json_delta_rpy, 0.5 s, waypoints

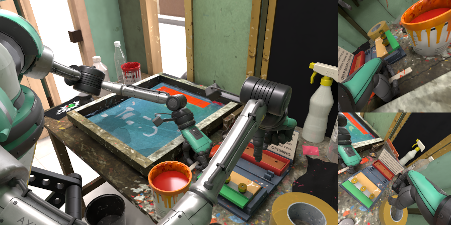R 599 -164 196, -1 1 -100, 78 62 0, 18, tips 15 23 124, 15 70 126, 6 43 74, -10 40 66, -22 39 59. L 510 38 -1, -11 -5 -99, -46 89 1, 5, tips 17 -33 107, 18 -59 109, 7 -45 63, -10 -43 56, -22 -41 51. Base. Camera 277 -567 597, 22 83 -51, 95 -30 -7

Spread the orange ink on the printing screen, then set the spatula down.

{"right": {"position": {"x": 0.1, "y": 0.0, "z": -0.1}, "thumb": {"thumb_x": -0.1, "thumb_y": 0.1, "thumb_z": 0.0}, "index": {"index_x": -0.1, "index_y": -0.3, "index_z": 0.0}, "middle": {"middle_x": -0.4, "middle_y": 0.4, "middle_z": 0.4}, "ring": {"ring_x": 0.0, "ring_y": -0.1, "ring_z": 0.0}, "little": {"little_x": 0.5, "little_y": 0.0, "little_z": -0.3}}, "left": {"position": {"x": 0.3, "y": -0.2, "z": -3.4}, "grip": 0.00, "thumb": {"thumb_x": 1.2, "thumb_y": -12.2, "thumb_z": -6.1}, "index": {"index_x": 2.3, "index_y": 11.5, "index_z": -6.6}, "middle": {"middle_x": 0.0, "middle_y": 0.0, "middle_z": -0.1}, "ring": {"ring_x": -0.2, "ring_y": 0.2, "ring_z": -0.2}, "little": {"little_x": 0.3, "little_y": 0.0, "little_z": -0.1}}, "base": {"forward": -0.1, "left": 0.1, "turn_left": 0.0}}
